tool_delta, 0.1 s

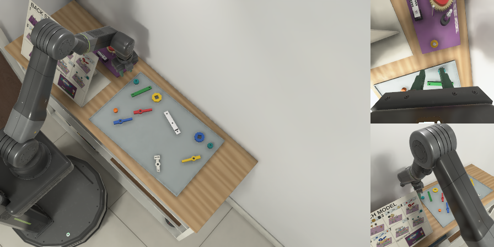R -118 1436 833, 0 100 1, 80 0 60, 36. Base. Camera 2376, 10 92 37, 99 -11 0

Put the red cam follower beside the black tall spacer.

R455490506500499466500 B500500500
